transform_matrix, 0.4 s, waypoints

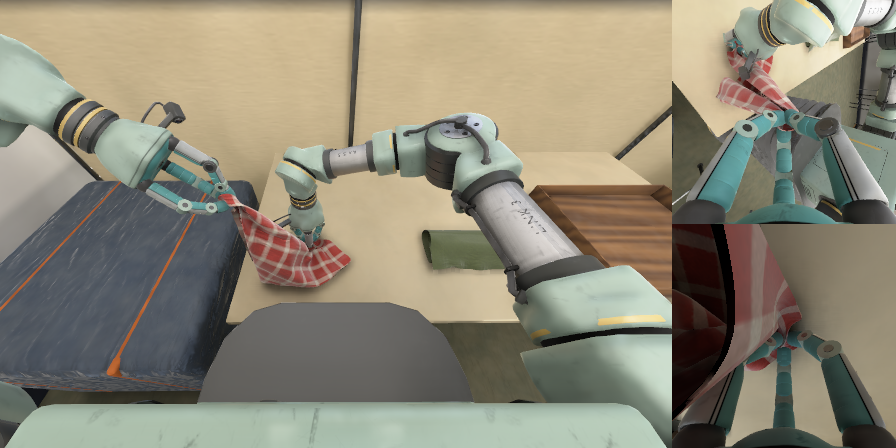R 472 75 17, 0 0 -100, 99 17 0, 7, tips 0 -10 148, 11 6 148, -11 6 148. L 369 185 276, 0 -70 -71, 27 -68 68, 0, tips 0 7 147, 4 -3 148, -10 -6 147. Base. Head 0 50. Camera 102 2 528, 64 0 -77, 0 -100 0
right matrix: -0.169 0.986 -0.003 0.472 0.986 0.169 0.004 0.075 0.004 -0.002 -1.000 0.017; gripper: 0.007; thumb: 0.000 -0.010 0.148; index: 0.011 0.006 0.148; middle: -0.011 0.006 0.148
left matrix: 0.964 0.266 0.000 0.369 0.189 -0.685 -0.704 0.185 -0.188 0.679 -0.710 0.276; gripper: 0.000; thumb: 0.000 0.007 0.147; index: 0.004 -0.003 0.148; middle: -0.010 -0.006 0.147
base: 0.000 0.000 0.000
head: -0.001 0.871

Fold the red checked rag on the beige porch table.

right matrix: -0.170 0.985 -0.006 0.471 0.986 0.170 0.001 0.075 0.002 -0.006 -1.000 0.014; gripper: 0.000; thumb: 0.000 0.003 0.141; index: -0.006 -0.004 0.138; middle: 0.006 -0.004 0.138
left matrix: 0.964 0.266 -0.001 0.370 0.188 -0.685 -0.704 0.186 -0.188 0.679 -0.710 0.276; gripper: 0.003; thumb: 0.000 -0.007 0.140; index: -0.012 0.007 0.137; middle: 0.007 0.004 0.137
